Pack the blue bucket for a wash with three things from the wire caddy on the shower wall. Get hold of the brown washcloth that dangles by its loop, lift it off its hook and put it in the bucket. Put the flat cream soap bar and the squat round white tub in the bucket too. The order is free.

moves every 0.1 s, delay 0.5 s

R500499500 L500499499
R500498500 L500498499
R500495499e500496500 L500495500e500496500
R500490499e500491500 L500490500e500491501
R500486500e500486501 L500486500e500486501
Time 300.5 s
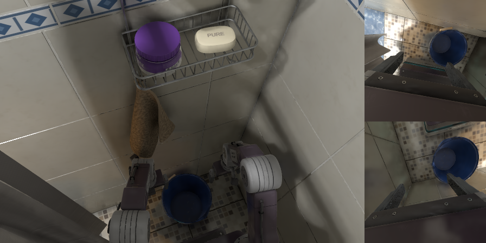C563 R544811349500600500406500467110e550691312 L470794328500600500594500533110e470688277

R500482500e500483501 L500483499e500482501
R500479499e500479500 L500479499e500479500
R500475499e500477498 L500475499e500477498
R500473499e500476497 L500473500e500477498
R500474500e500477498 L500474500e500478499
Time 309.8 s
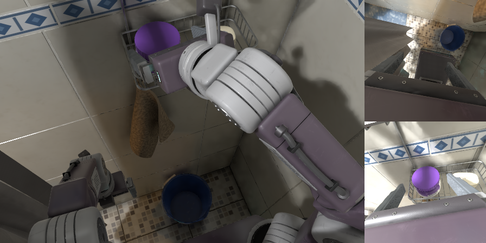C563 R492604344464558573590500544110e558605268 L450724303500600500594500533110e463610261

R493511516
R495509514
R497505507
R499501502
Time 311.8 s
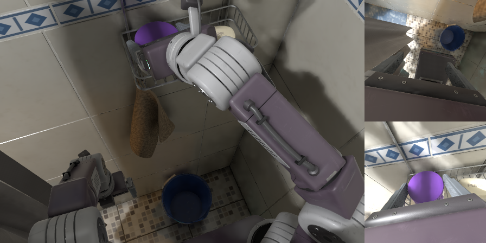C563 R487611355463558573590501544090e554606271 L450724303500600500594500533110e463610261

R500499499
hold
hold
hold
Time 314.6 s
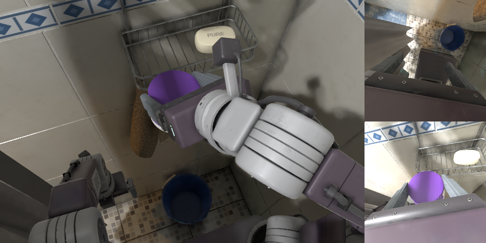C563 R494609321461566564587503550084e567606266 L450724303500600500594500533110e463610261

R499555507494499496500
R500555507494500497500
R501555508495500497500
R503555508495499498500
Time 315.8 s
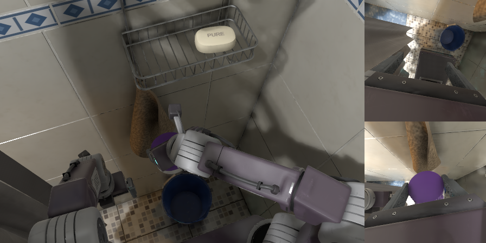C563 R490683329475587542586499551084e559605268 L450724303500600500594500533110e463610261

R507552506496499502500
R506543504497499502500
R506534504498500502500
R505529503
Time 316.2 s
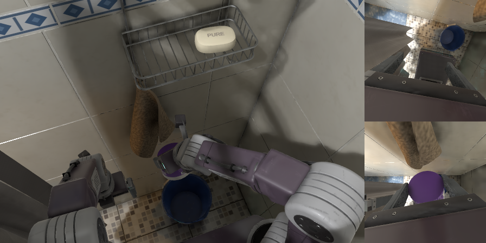C563 R492707332474590535585504553084e549606276 L450724303500600500594500533110e463610261

R506532503499500501500
R507542505498500502500
R508550505498501503500
R510554505499501503500
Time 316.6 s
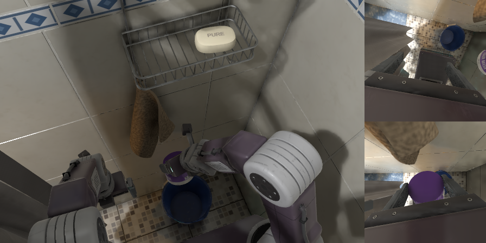C563 R495729335471591530584510553084e537612291 L450724303500600500594500533110e463610261

R510554504500501502500
R511553504501501502500
R511551503501501502500
R511547501502501502500
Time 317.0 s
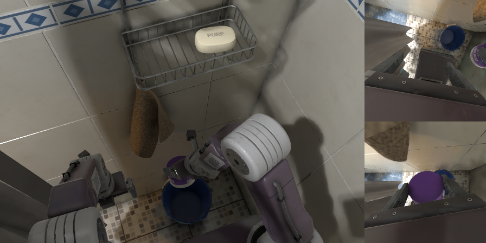C563 R497745337468591528584513553084e530622304 L450724303500600500594500533110e463610261

R510540501502502501500
R508529500502501501500
R505517499
R503506499
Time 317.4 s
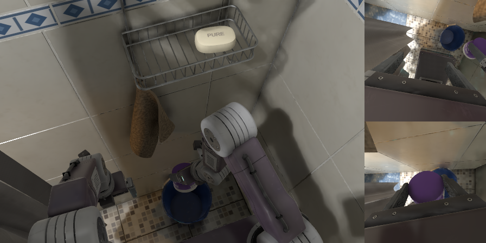C563 R501768339465589528584517551084e523644322 L450724303500600500594500533110e463610261

hold
R501499499500501500500
hold
hold
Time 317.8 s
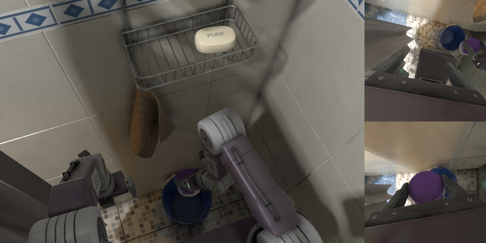C563 R505786340463588531585517550084e523664330 L450724303500600500594500533110e463610261

L500500499
R500502499e500502500 L500503499e500504500
R500508500e500508500 L500509499e500509500
R500513500e500514500 L501514500e500515500
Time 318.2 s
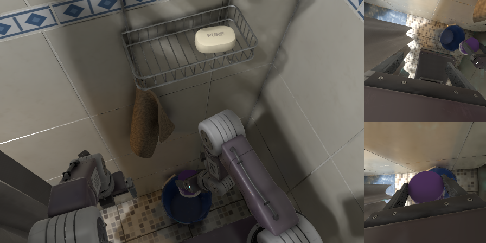C563 R505788340463587532585517550084e523667330 L450724303500600500594500533110e463610261

R500517499e500518500 L501518500e500519500
R501522499e500523500 L500523499e499522502
R501525499e500526501 L500526499e499523504
R500522500e500523500 L500523499e499522502
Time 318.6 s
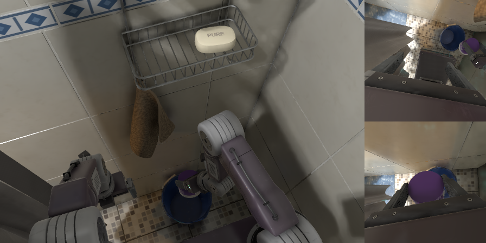C563 R505790340464587532585517550084e523667330 L450726303500600500594500533110e463610261

R500519499e500519500 L501520499e500521500
R501518499e500519500 L501519499e500520499
R501519499e500520500 L500520500e500521500
R500520500e500520500 L500521500e500522500
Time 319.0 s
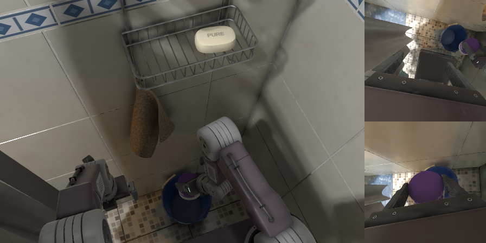C563 R505799340464587532585517550084e523676330 L450735303500600500594500533110e462618262

R500520500e500521500 L500521499e500522500
R500518499e500519500 L501519499e500521499
R501519499e500519500 L501519499e500521499
R501519499e500520500 L500520499e500521500
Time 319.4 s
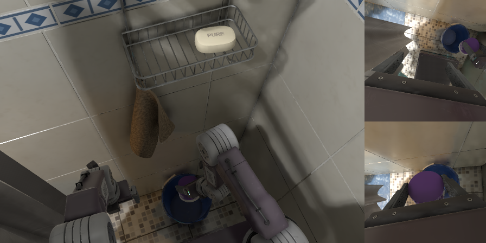C563 R505808340464587532585517550084e523686330 L450744303500600500594500533110e462627262

R500520499e500520500 L500521499e500521501
R500519499e500519500 L500520500e500521500
R500519500e500520500 L500520500e500521500
R501519500e500519500 L500520499e500521500
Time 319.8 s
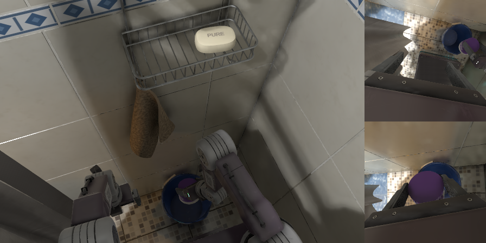C563 R505817340464587532585517550084e523695330 L450753303500600500594500533110e462637262

R501519500e500520500 L501520499e500521500
R500519499e500520500 L501520499e500521500
R500518499e500518500 L500519500e500520499
R500515499e500515499 L500516500e501520497
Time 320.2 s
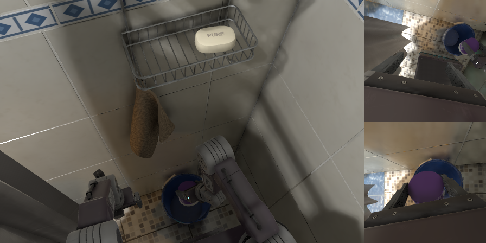C563 R505827340464587532585517550084e523704330 L450763303500600500594500533110e462646262

R501509500e501510499 L500510499e501516495
R500503500 L500504499
hold
hold
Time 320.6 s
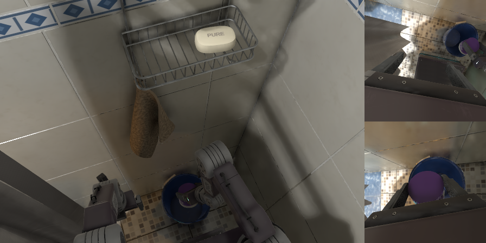C563 R505836340464587532585517550084e523713330 L450772303500600500594500533110e462655262

hold
hold
R499510502
R497521504501499500500
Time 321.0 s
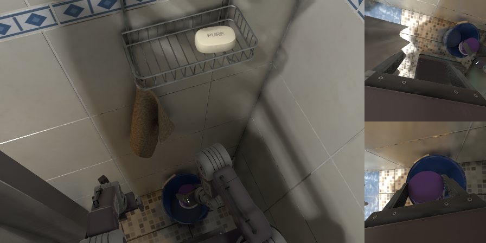C563 R505839340464587532585517550084e523718330 L450775303500600500594500533110e463661260

R495532507
R494539509501499500500
R493545509501498500500
R493548509502497500500
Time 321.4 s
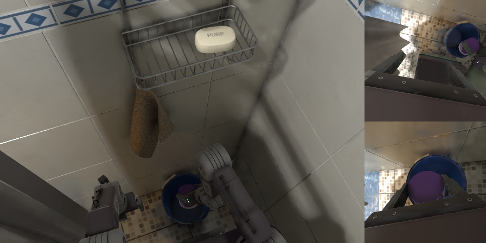C563 R505840340464587532585517550084e523718330 L450775303500600500594500533110e463661261

R494548507502497500500
R496547505502497499500
R498547502502496499500
R500546500502495499500
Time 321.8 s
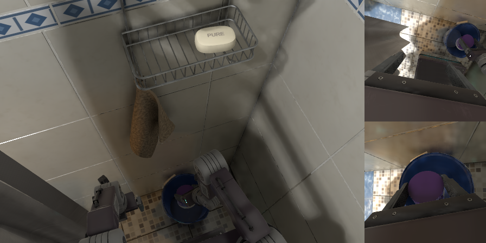C563 R503856343463587533584517552084e523731331 L450776303500600500594500533110e463661261

R501541499502494497500
R501531500502494497500
R501515500
R501503500
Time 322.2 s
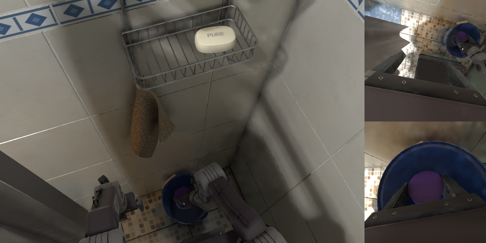C563 R500877346462586533582515556084e524752327 L450776303500600500594500533110e463661261

hold
hold
hold
hold
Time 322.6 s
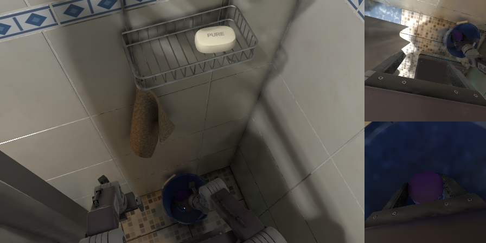C563 R500894346462587532577511563084e529770319 L450776303500600500594500533110e463661261

hold
R500499501
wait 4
L501500500
R500499500 L501501500
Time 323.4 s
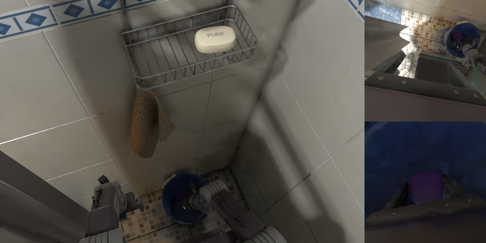C563 R500894347462587532577511563084e530772318 L450776303500600500594500533110e463661261

R500500500 L500501499
R500501499e498501501 L500501499e500503499
R500501499e498503501 L500502500e500504498
R500501500e498503501 L500502500e500504499
R500502500e499503500 L500503499e500503500
R500503500e499504500 L501504499e500504500
R500503500e499504500 L501504499e500505500
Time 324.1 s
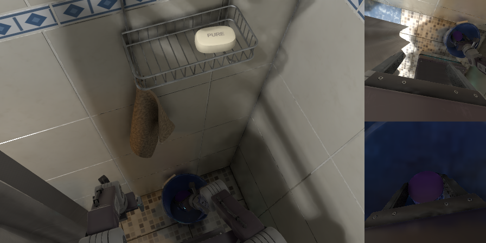C563 R500894347462587532577511563084e530772318 L450776303500600500594500533110e463661261

R500502500e499504500 L500503500e500505500
R500503500e499504500 L500504500e500505500
R500503500e499505500 L500504499e500505500
R501503499e499505500 L500504499e500505500
